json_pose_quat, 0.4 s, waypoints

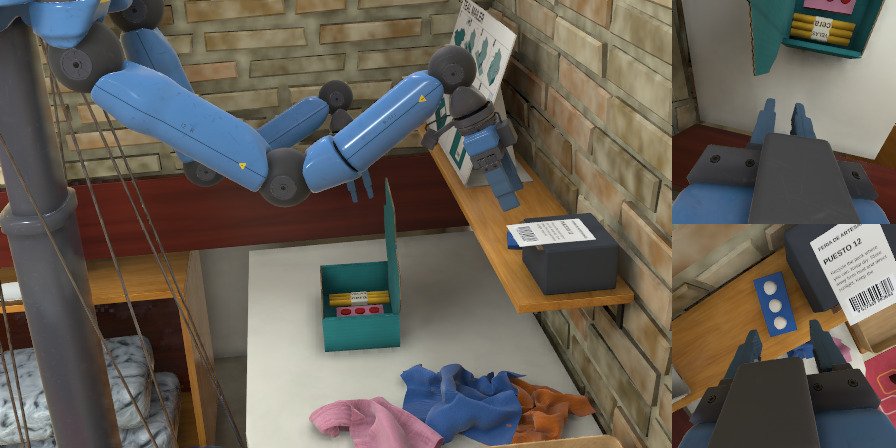R 737 -270 393, 41 -13 -91, -29 -96 1, 65. L 516 231 202, 20 -17 -96, -98 0 -21, 24. Base. Camera 445 -1567 946, 0 91 -41, 100 -3 -6
{"right": {"position": [0.737, -0.270, 0.393], "rotation": [0.034, 0.966, -0.141, 0.215], "gripper": 0.065}, "left": {"position": [0.516, 0.231, 0.202], "rotation": [0.013, -0.695, 0.706, -0.133], "gripper": 0.024}, "base": [0.000, 0.000, 0.000]}

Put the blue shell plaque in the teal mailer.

{"right": {"position": [0.761, -0.266, 0.397], "rotation": [0.031, 0.969, -0.141, 0.199]}}
